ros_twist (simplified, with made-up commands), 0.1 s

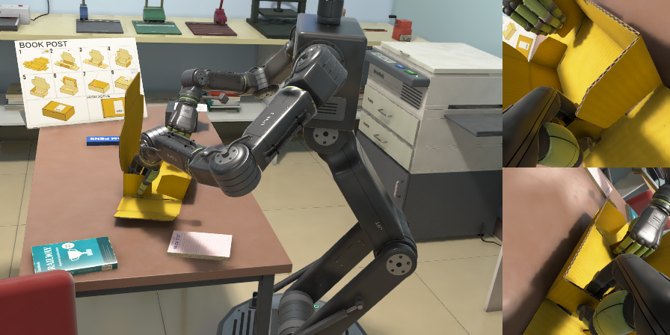R 408 -101 52, 22 2 -98, -8 100 0, 0, tips 14 43 121, 18 54 124, 4 56 124, -13 56 122, -28 56 109. L 474 132 20, 36 4 -93, -5 100 2, 0, tips 14 -44 122, 21 -57 126, 5 -55 124, -12 -52 121, -27 -53 109. Base. Camera 138 1578 762, 3 -91 -40, -100 -6 8

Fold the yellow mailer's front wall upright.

right_twist: {linear: {x: 0.019, y: -0.001, z: -0.030}, angular: {x: 0.00, y: 0.00, z: 0.00}}
right_gripper: {position: 0.000}
right_thumb: {thumb_x: 0.000, thumb_y: 0.000, thumb_z: 0.000}
right_index: {index_x: 0.000, index_y: 0.000, index_z: 0.000}
right_middle: {middle_x: 0.000, middle_y: 0.000, middle_z: 0.000}
right_ring: {ring_x: 0.000, ring_y: 0.000, ring_z: 0.000}
right_little: {little_x: 0.000, little_y: 0.000, little_z: 0.000}
left_twist: {linear: {x: 0.000, y: 0.000, z: 0.000}, angular: {x: 0.00, y: 0.00, z: 0.00}}
left_gripper: {position: 0.000}
left_thumb: {thumb_x: 0.000, thumb_y: 0.000, thumb_z: 0.000}
left_index: {index_x: 0.000, index_y: 0.000, index_z: 0.000}
left_middle: {middle_x: 0.000, middle_y: 0.000, middle_z: 0.000}
left_ring: {ring_x: 0.000, ring_y: 0.000, ring_z: 0.000}
left_little: {little_x: 0.000, little_y: 0.000, little_z: 0.000}
cmd_vel: {linear: {x: 0.000, y: 0.000}, angular: {z: 0.00}}
